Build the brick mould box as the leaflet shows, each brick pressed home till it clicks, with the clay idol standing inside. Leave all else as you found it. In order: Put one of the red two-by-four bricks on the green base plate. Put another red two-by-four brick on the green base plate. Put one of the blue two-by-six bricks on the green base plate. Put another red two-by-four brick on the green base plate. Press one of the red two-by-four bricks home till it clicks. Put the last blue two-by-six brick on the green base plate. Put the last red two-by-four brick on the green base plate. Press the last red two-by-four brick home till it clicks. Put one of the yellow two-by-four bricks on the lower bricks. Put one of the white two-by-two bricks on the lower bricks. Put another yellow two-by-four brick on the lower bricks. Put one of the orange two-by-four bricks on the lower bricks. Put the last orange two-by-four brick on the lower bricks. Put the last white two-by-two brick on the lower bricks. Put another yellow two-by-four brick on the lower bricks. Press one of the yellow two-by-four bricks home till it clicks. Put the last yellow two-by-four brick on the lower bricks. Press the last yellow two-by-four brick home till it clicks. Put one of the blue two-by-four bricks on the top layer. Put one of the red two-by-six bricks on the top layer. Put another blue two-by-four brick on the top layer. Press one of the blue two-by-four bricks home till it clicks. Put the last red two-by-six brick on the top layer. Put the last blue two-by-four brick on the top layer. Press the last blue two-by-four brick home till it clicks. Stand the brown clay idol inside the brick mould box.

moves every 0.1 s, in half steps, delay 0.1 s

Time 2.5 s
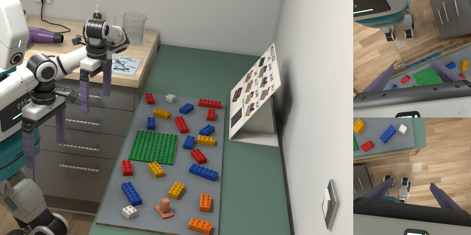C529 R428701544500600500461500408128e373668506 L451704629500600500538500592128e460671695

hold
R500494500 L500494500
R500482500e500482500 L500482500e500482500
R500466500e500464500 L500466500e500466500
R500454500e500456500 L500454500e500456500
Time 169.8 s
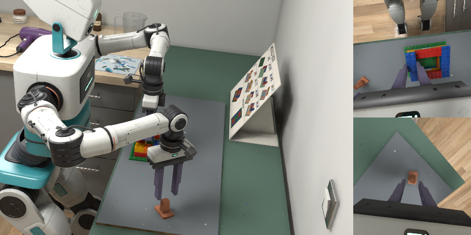C529 R515733548500600500413500450045e450671511 L498728618500600500508500600030e498664694

hold
hold
L502500501
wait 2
L500510500
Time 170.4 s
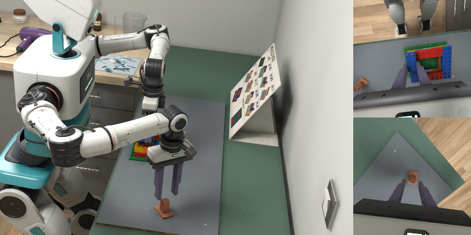C529 R515733548500600500413500450045e450671511 L498729618500600500508500600030e499664694

L500522500
L502524501
L502520501
L501514503
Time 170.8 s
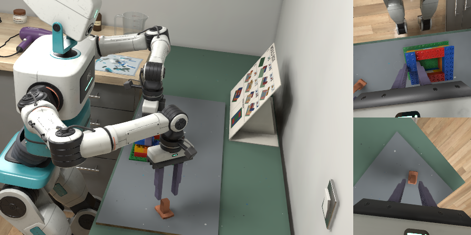C529 R515733548500600500413500450045e450671511 L499733618500600500508500600030e499667694

L503510504
L502510501
L502510501
L502508501
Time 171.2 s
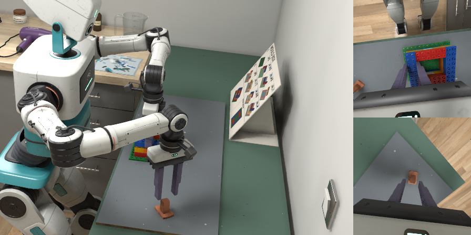C529 R515733548500600500413500450045e450671511 L499735619500600500508500600030e499668694

hold
hold
L500500500500500500500
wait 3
L500500500500500500510
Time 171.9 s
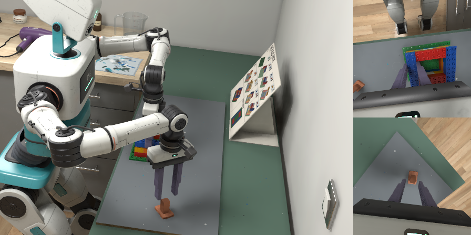C529 R515733548500600500413500450045e450671511 L499735619500600500507500600030e499668694

L500500500500500500508
hold
hold
L500492500
L500470500
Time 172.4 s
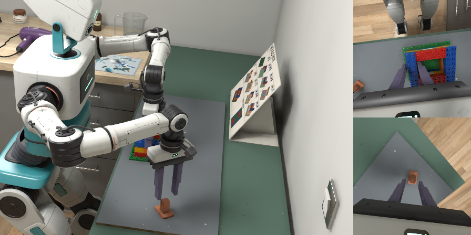C529 R515733548500600500413500450045e450671511 L499735619500600500507500600038e499668694

L494460490
L479478471
L470500462
L482514477
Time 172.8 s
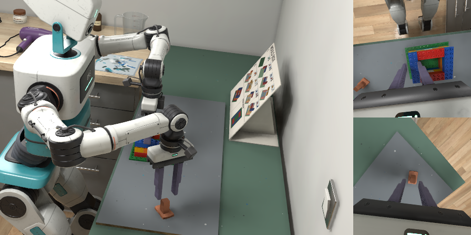C529 R515733548500600500413500450045e450671511 L497729616500600500507500600038e499665691

L497520494
L500524500500500500500
L500530500
L500528500
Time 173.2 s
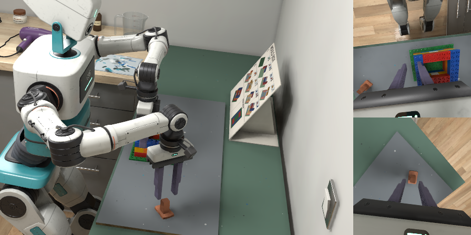C529 R515733548500600500413500450045e450671511 L494731613500600500507500600038e498665688

hold
hold
R500526496500498500500 L500506500
R498548495500498500497 L500490500
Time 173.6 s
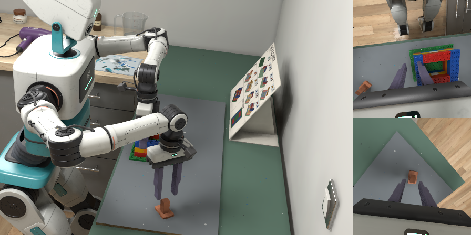C529 R515733548500600500413500450045e450671511 L494731613500600501507499600038e498665687

R498542495 L500486500
R498522499
R500510500
hold
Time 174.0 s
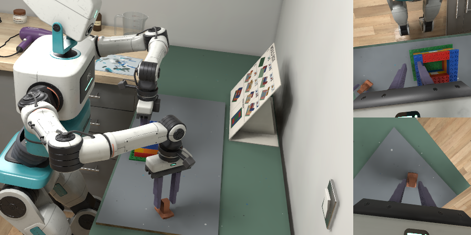C529 R515741547500600500414500450042e450674510 L494730613500600500507500600038e498665688

hold
R500500500500500500497
hold
R500500500500500500497
